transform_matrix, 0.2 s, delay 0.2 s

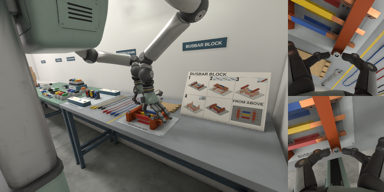R 384 -84 68, -1 -11 -99, -15 -98 11, 27, tips 0 -23 129, 23 102 129, 0 22 131, -23 102 129. L 523 94 67, 4 -10 -99, -33 94 -11, 27, tips 0 23 129, 23 -102 129, 0 -22 130, -23 -102 129. Base. Camera -135 -450 387, 75 60 -29, 61 -79 -7
right matrix: 0.988 -0.153 -0.011 0.384 -0.153 -0.982 -0.113 -0.084 0.006 0.114 -0.993 0.068; gripper: 0.027; thumb: 0.000 -0.023 0.129; index: 0.023 0.102 0.129; middle: 0.000 0.022 0.131; ring: -0.023 0.102 0.129
left matrix: -0.944 -0.326 0.044 0.523 -0.329 0.939 -0.098 0.094 -0.009 -0.107 -0.994 0.067; gripper: 0.027; thumb: 0.000 0.023 0.129; index: 0.023 -0.102 0.129; middle: 0.000 -0.022 0.130; ring: -0.023 -0.102 0.129
base: 0.000 0.000 0.000

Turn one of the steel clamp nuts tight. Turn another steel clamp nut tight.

right matrix: 0.787 0.612 0.080 0.385 0.617 -0.781 -0.095 -0.084 0.004 0.124 -0.992 0.066
left matrix: -0.401 -0.910 0.105 0.524 -0.916 0.398 -0.045 0.094 0.000 -0.114 -0.993 0.067; thumb: 0.000 0.024 0.129; index: 0.023 -0.102 0.130; middle: 0.000 -0.023 0.130
